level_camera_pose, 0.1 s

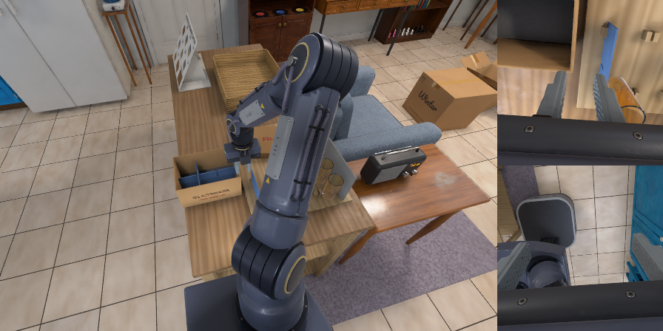R 465 234 -286, 0 100 0, 25 0 -97, 110. L -21 666 512, 0 100 0, 97 0 26, 29. Base. Head 76 52. Camera 829, 0 78 62, 100 0 0
R616559179500600500525500403110 L495666378500600500597500526029 B500500500 E500500

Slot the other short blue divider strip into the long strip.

R616559178500600500525500403110 L505667375500600500597500526029
